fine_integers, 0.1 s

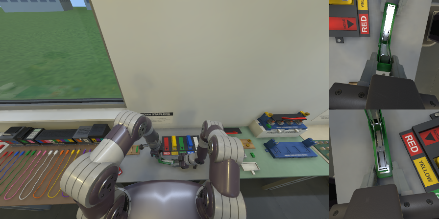R 331 -78 19, 13 72 -68, 99 -17 1, 33. L 349 32 126, -1 -11 -99, -99 17 -1, 29. Base. Camera 23 -3 893, 71 -2 -70, -3 -100 0
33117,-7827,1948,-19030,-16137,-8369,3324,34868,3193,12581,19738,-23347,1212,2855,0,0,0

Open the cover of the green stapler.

33126,-7872,1818,-19108,-16155,-8347,19,35591,7663,11212,20119,-23582,511,2557,-17,2,-1
